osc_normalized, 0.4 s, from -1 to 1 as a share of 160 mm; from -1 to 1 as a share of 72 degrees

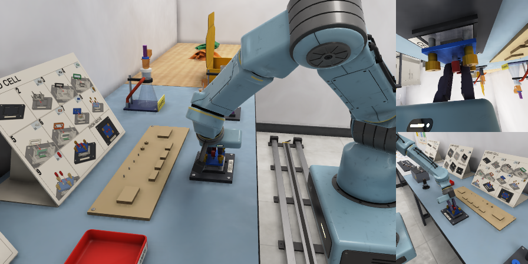R 457 -43 53, 0 -60 -80, 100 1 -1, 16. Base. Camera 382 765 459, 13 -91 -40, -99 -14 1

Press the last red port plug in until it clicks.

[0.010, 0.000, 0.076, 0.000, 0.000, 0.000, 0.56, 0.000, 0.000, 0.000]
